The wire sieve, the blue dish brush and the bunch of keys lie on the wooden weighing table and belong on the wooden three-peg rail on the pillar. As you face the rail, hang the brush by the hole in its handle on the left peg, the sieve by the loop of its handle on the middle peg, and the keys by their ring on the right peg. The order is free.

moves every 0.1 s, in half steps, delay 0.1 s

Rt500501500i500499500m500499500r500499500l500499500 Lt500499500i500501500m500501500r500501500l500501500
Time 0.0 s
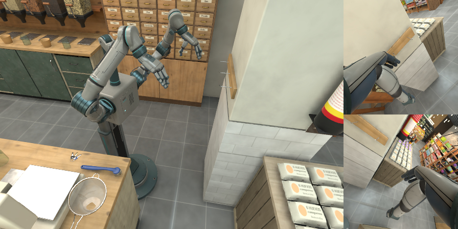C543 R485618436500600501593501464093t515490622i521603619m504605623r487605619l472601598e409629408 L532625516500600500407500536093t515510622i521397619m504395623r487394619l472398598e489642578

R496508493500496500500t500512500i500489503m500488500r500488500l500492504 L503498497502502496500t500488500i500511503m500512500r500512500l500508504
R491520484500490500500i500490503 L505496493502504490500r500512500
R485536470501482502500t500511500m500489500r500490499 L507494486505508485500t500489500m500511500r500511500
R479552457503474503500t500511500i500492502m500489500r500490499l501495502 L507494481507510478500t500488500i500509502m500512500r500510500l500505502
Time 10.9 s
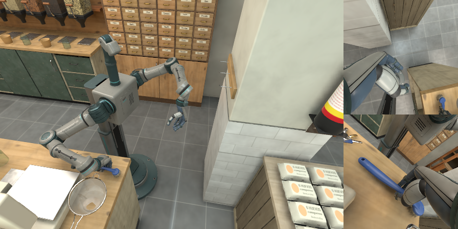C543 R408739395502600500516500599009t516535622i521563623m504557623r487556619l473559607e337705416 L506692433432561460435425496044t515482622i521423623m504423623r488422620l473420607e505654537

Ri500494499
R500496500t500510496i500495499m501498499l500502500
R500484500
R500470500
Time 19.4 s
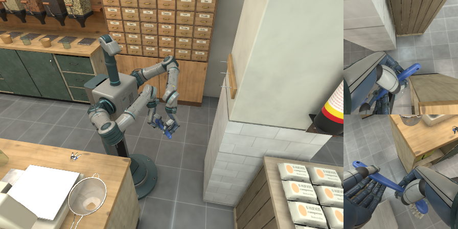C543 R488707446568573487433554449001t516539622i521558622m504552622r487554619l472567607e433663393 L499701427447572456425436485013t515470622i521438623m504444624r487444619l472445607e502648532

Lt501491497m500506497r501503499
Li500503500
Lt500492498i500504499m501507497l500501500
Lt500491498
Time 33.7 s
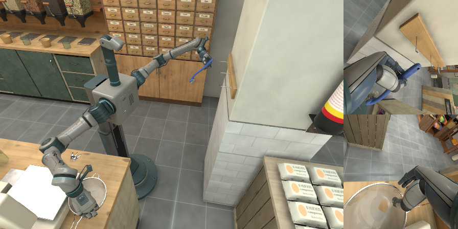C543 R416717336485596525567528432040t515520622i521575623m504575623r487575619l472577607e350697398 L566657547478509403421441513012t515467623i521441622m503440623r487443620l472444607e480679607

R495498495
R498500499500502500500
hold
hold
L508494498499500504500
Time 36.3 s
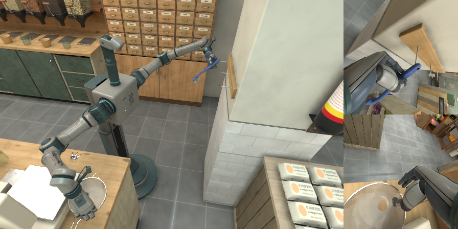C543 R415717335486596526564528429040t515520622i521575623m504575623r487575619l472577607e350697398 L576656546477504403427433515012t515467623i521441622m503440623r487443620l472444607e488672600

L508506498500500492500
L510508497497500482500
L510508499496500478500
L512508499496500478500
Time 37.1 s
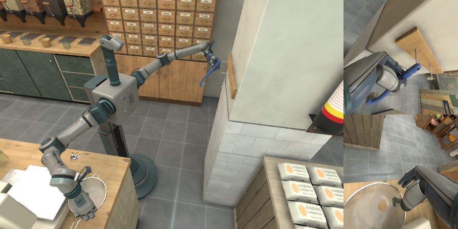C543 R415717335486596526564528429040t515520622i521575623m504575623r487575619l472577607e350697398 L581659545478507403413454517012t515467623i521441622m503440623r487443620l472444607e487675601

L510504499497498480500
L512504499495498481500
L512502499495500481500
L512502499497500482500
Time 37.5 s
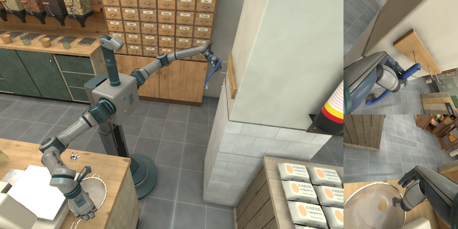C543 R415717335486596526564528429040t515520622i521575623m504575623r487575619l472577607e350697398 L583660545479507403407468518012t515467623i521441622m503440623r487443619l472444607e487676601

L512502497499500488500
L512500497498500494500
L512500497499500496500
L512500499
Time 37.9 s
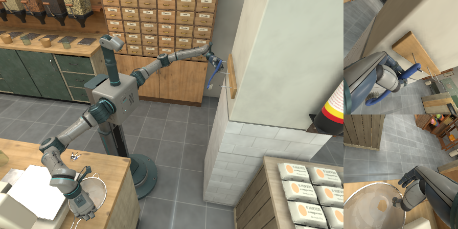C543 R415717335486596526564528429040t515520622i521575623m504575623r487575619l472577607e350697398 L586660544479508402405476518012t515467623i521441622m503440623r487443619l472444607e489676600

L512502497499500498500
L510502499499500498500
L506500498499500498500
hold
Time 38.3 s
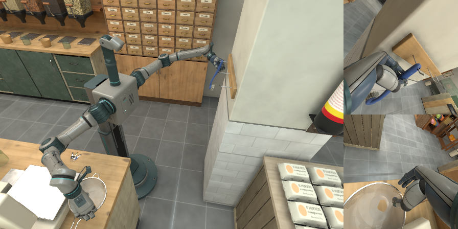C543 R415717335486596526564528429040t515520622i521575623m504575623r487575619l472577607e350697398 L588660544479508403404477518012t515467623i521441622m503440623r487443619l472444607e490675599

L502500499
hold
Lt500491497i500503499r501503499
Lt500497499i500501500m500501500r500501500
Lt500501500i500499500m500499500r500499500l500499500
Lt500503500i500497501m500496500r500497500l500496500
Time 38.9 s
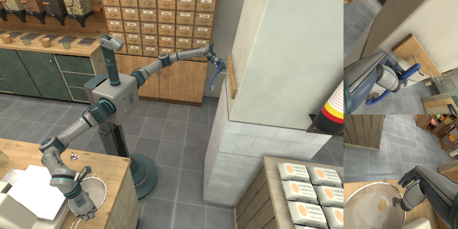C543 R415717335486596526564528429040t515520622i521575623m504575623r487575619l472577607e350697398 L588660544479508402404478518013t515468623i521440622m503440623r487442620l472444607e490675598

Lt500505500i500495501m500494500r500496500l500494500
Lt500514499i500485501m500486500r500486500l499485500
Lt500511499i500487500r500488500l500484500
Lt500506499r500491500
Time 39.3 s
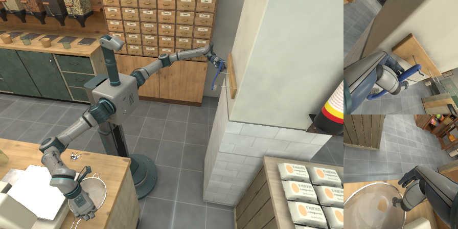C543 R415717335486596526564528429040t515520622i521575623m504575623r487575619l472577607e350697398 L588660544479508402404478518033t515478623i521430624m503429623r487433620l472432608e490675598

Lm501498500r500494500l501493499
hold
L501500504
L503500518
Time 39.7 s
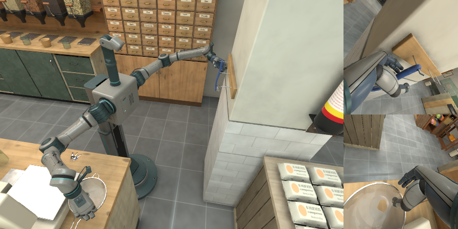C543 R415717335486596526564528429040t515520622i521575623m504575623r487575619l472577607e350697398 L588660544479508402404478518041t515481622i521425623m504425623r487425620l473423607e490675598

L508498535
L510496551
L509496562500498500500
L489504565501494504500
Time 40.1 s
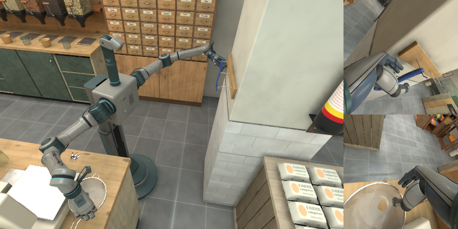C543 R415717335486596526564528429040t515520622i521575623m504575623r487575619l472577607e350697398 L590660553480508402404477518041t515481622i521425623m504425623r487424620l473422607e492674597

L464512564500494506500
L444514551501498502500
L436516532503504495500
L449512517501506496500
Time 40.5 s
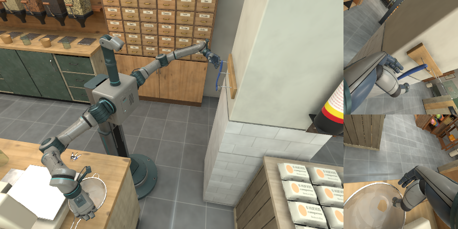C543 R415717335487596526564528429040t515520622i521575623m504575623r487575619l472577607e350697398 L581662565482508402404476515041t515481622i521425623m504425623r487424620l473422607e485678603

L467508507499506498500
L484504502
hold
hold
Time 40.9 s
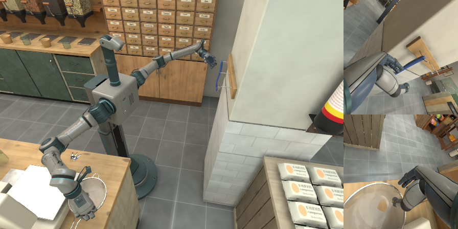C543 R415717334486596526564528429040t515520622i521575623m504575623r487575619l472577607e350697398 L575664566480508402404477518041t515481622i521425623m504425623r487424620l473422607e479683608

hold
R505518503498500501500
R508536506
R506542507498500499500e493520512
R505540505498500499500
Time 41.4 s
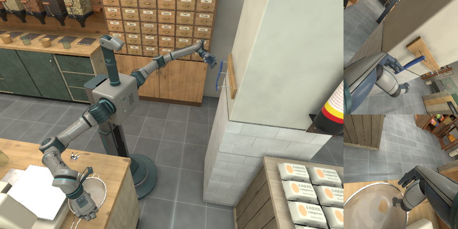C543 R416721335486596525564528429040t515520622i521575623m504575623r487575619l472577607e349697398 L575664566479508402404477518041t515481622i521425623m504425623r487424620l473422607e479683608

R505536503
R502534501498500501500
R500528500
R500524500
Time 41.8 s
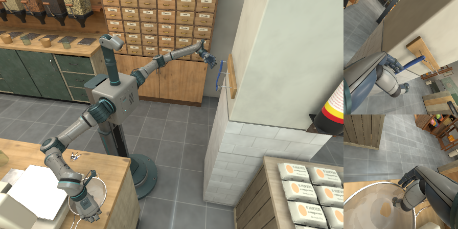C543 R417729336486596524564527428040t515520622i521575623m504575623r487575619l472577607e348700400 L575664566479508402404477518041t515481622i521425623m504425623r487424620l473422607e479682608

R500514500
hold
hold
Rt500506500i500493500m500494500r500496500l500494500
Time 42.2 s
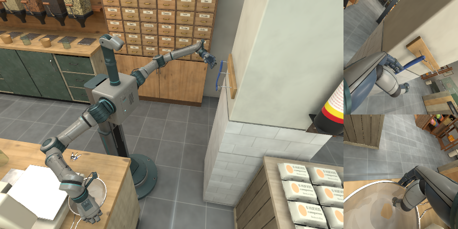C543 R417732336487596523564526428040t515520622i521575623m504575623r487575619l472577607e348701401 L575663566479508402404477518041t515481622i521425623m504425623r487424620l473422607e479682608

hold
Ri500492500m500494500r500496500l500494500
Rt500504500i500493500m500494500r500496500l500492500
Rt500504500i500493499m500494500r500496500
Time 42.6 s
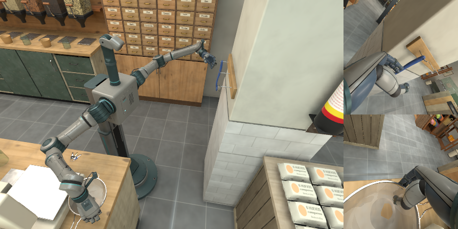C543 R417732336487596523564526428027t515526622i521567623m504568623r487571619l472570607e348701401 L575663566479508402404477518041t515481622i521425623m504425623r487424620l473422607e479682608

Rt500504500i500493499m500494500r500496500l500494500
Rt500505500m500494500r500496500l500496500
Rt500505500m500494500r500496500l500496500
Rt500505500i500496499m500494500r500496500
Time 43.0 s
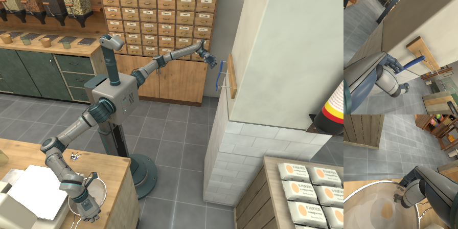C543 R417732336487596523564526428014t515531622i521559622m504560623r487565619l472562608e348701401 L575663566479508402404477518041t515481622i521425623m504425623r487424620l473422607e479682608

Rt500505500i500496499m500494500r500496500l500497500
Rt499505500m500494500r500496500l500497500
Rt499505500r500496500l500497500
Rt500505500i500498500r500496500l500497500
